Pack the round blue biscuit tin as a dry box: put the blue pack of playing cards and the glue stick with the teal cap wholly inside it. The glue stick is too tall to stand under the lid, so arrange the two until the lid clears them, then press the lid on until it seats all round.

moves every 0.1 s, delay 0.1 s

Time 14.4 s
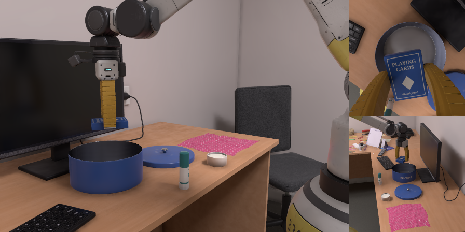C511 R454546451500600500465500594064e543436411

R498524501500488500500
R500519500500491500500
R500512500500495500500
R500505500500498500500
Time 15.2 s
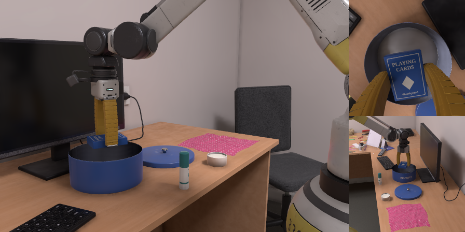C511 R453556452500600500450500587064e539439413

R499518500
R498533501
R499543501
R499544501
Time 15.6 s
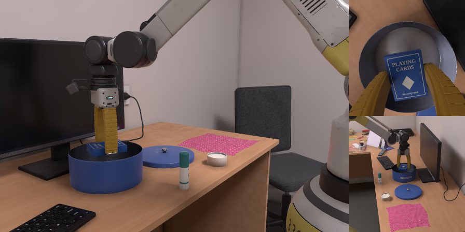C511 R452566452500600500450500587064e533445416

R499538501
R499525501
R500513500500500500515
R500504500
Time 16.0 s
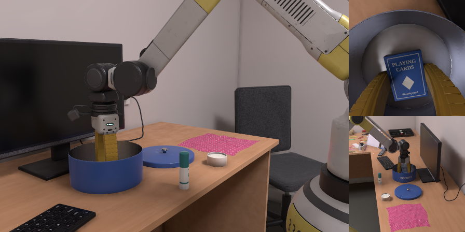C511 R452580452500600500450500587064e528451418

hold
hold
hold
hold
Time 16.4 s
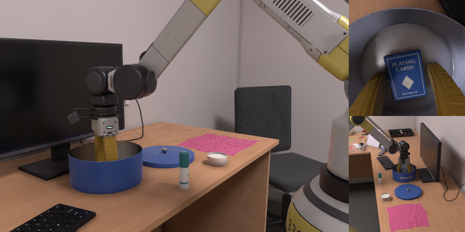C511 R452580452500600500450500587079e528451418

R500496500501499499500
R501490500502498498500
R501480500504497496500
R501471501506495494500
R500460500509493491500
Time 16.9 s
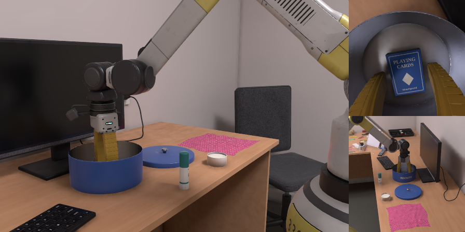C511 R452574453504600504448498585079e530448415

R502454499510492490496
R507454498512491489500
R513460496512490488489
R521470491512490488500
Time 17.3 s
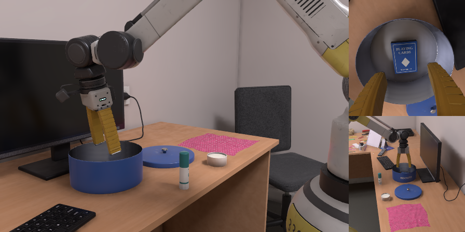C511 R454556452516597520437495578075e534442408

R530481487512490488489
R540493482513490488500
R546501479513490487494
R549505477512491487500
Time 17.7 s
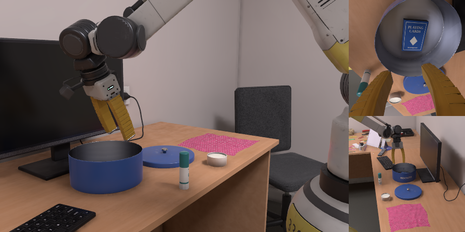C511 R467550446527588539426493567055e540436400

R551506477512491487500
R550507477511491488500
R547507478511491488500
R540506481509493489500
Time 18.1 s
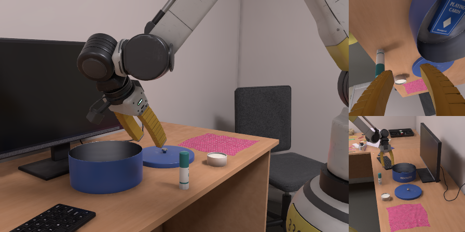C511 R488552437533575557416495555054e542434393

R533505484507495491497
R523503490505497494500
R514502494503498496500
R506501497
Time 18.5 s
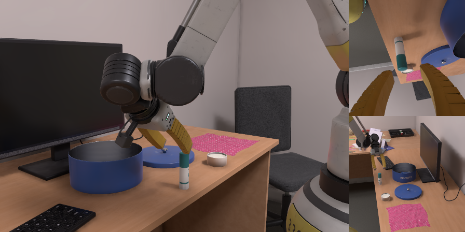C511 R500554432536565567412499548054e541434389

R502501499
hold
hold
hold
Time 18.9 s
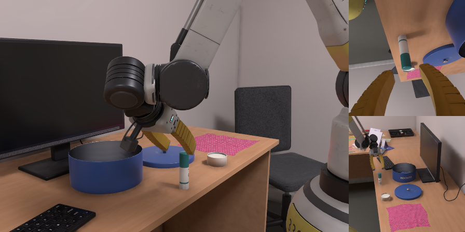C511 R501554431536564567412500548051e541435389

hold
R501505502
R502510504
R504519507
R505525509
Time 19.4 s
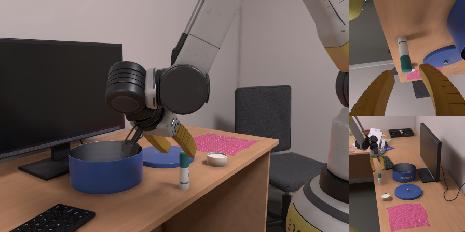C511 R502558433536564567412500548051e538437389

R506529511
R506528511
R505521508
R502514505
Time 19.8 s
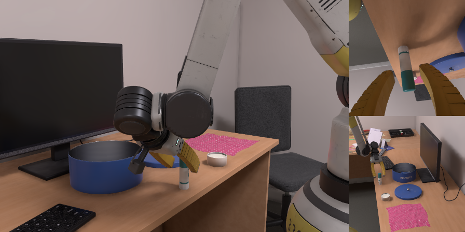C511 R504569437536564568412500547051e529444392

R501507502
R501502501
hold
R500500500500500500466
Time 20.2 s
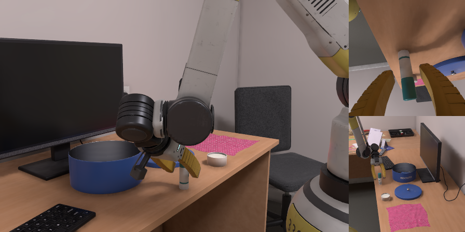C511 R505571438536564567412500548051e528445392

hold
hold
hold
hold
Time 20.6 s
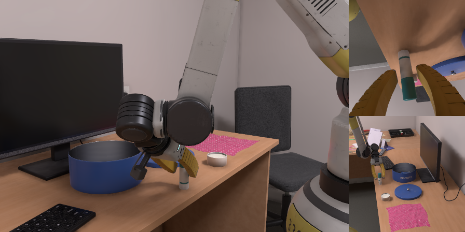C511 R505571438536564567412500548023e528445392

hold
hold
R500500500500500500493
R500500500500500500504
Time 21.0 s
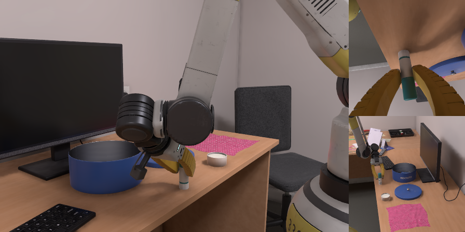C511 R505571438536564567412500548023e528445392

R500500500500500500504
hold
hold
hold
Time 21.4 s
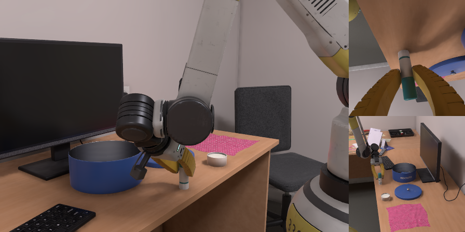C511 R505571438536564567412500548023e528445392

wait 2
R500498501499500501500
R499495501497500502500
R498490501494501504500
R497486501492501506500
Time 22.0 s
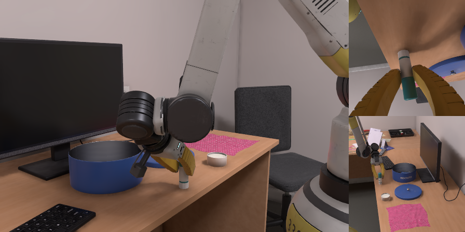C511 R504569438535567565412500548023e532442393

R495480501489501508500
R493476502487501510500
R491475504486501511500
R488476505485501511500
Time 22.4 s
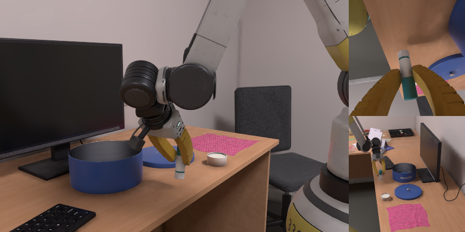C511 R502561439529580552414498550023e549430396

R485477506484502511500
R482479507484502512500
R480481509485502512500
R477483510485502512500
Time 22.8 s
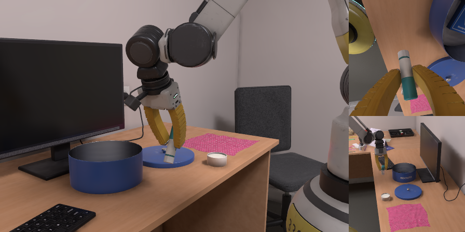C511 R495552441517593531416497553023e563424398

R475486510485502512500
R474489511485501512500
R474492511484501512500
R473494512484502512500
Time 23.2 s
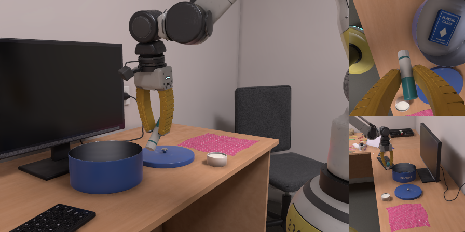C511 R485546445502600510417496556023e565424402

R472497512485502511500
R473498512485502511500
R472501512484502512500
R473503512484502512500
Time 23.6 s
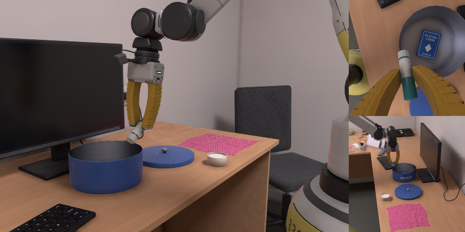C511 R474545450487598487420497560023e560427410

R473507512484502512500
R475509511485502511500
R477512509485502511500
R480514508486502510500
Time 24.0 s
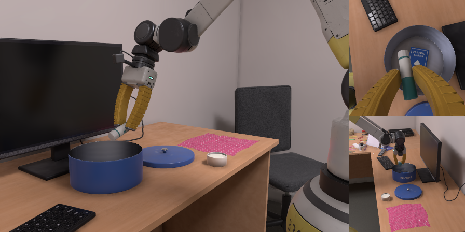C511 R463548455471590466422498563023e552435422

R485514507487502509500
R490513505490502507500
R494510503493501505500
R496507501496500503500
